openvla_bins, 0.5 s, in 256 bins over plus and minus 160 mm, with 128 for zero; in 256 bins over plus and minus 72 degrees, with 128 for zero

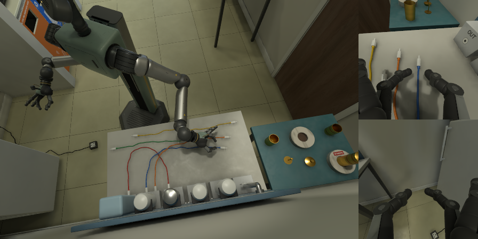R -908 -79 1192, -7 100 -4, -99 -7 9, 26, tips 0 -23 145, 23 102 129, 0 21 147, -23 103 129. L 214 149 1087, 80 30 52, -9 92 -39, 26, tips 0 23 145, 23 -103 129, 0 -21 146, -23 -103 129. Base. Camera 1138, -5 -40 -92

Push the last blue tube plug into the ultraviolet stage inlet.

128 128 128 128 128 128 54 128 128 128 128 128 128 128 128 128 128 128 128 135 133 136 128 128 128 34 128 125 127 128 129 129 128 133 127 128 129 129 128 128 128
